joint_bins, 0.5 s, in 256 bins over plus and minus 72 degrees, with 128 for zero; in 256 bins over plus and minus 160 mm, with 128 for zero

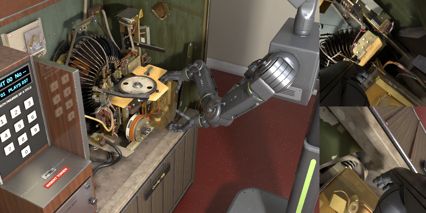R joints 33 8 -88 55 -49 -45 -64, 558 -4 88, 95 20 24, 23 5 -97, 81, tips 13 -10 103, 18 89 104, 3 90 105, -11 90 102, -24 88 86. L joints 35 -1 -52 79 -22 -71 55, 604 -37 242, 34 10 -93, -94 -1 -34, 63, tips 13 1 104, 18 -77 106, 3 -73 105, -10 -77 102, -23 -76 91. Torso joints 745. Camera -134 1374 1221, 40 -72 -57, -87 -49 0

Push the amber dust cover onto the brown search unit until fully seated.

131 123 129 118 127 133 131 255 128 128 128 128 128 128 128 128 128 128 128 128 128 128 128 128 128 128 128 127 129 129 152 128 128 128 128 128 128 128 128 128 128 128 128 128 128 128 128
